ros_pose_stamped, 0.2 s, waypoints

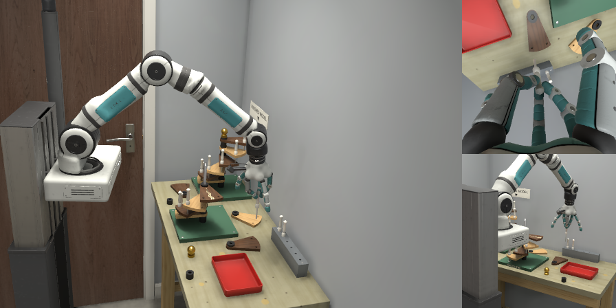R 691 42 230, 13 14 -98, 84 52 18, 6, tips 0 -11 146, 89 -29 145, 7 8 146, -7 9 146, -91 -30 145. Base. Camera 409 -1472 1017, 10 92 -38, 99 -8 7
pose: {position: {x: 0.6908, y: 0.0418, z: 0.2298}, orientation: {x: 0.483, y: 0.870, z: 0.092, w: 0.024}}
gripper: {position: 0.0059}
thumb: {thumb_x: 0.0000, thumb_y: -0.0114, thumb_z: 0.1457}
index: {index_x: 0.0888, index_y: -0.0293, index_z: 0.1447}
middle: {middle_x: 0.0066, middle_y: 0.0083, middle_z: 0.1464}
ring: {ring_x: -0.0065, ring_y: 0.0087, ring_z: 0.1464}
little: {little_x: -0.0908, little_y: -0.0297, little_z: 0.1446}
base: {forward: 0.0000, left: 0.0000, turn_left: 0.000}

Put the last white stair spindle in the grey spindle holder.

pose: {position: {x: 0.8145, y: 0.0215, z: 0.1698}, orientation: {x: 0.614, y: 0.783, z: 0.086, w: 0.041}}
gripper: {position: 0.0137}
thumb: {thumb_x: 0.0000, thumb_y: 0.0154, thumb_z: 0.1259}
index: {index_x: 0.0888, index_y: -0.0294, index_z: 0.1446}
middle: {middle_x: -0.0090, middle_y: -0.0117, middle_z: 0.1277}
ring: {ring_x: 0.0089, ring_y: -0.0124, ring_z: 0.1275}
little: {little_x: -0.0906, little_y: -0.0298, little_z: 0.1446}
base: {forward: -0.0002, left: -0.0006, turn_left: 0.000}
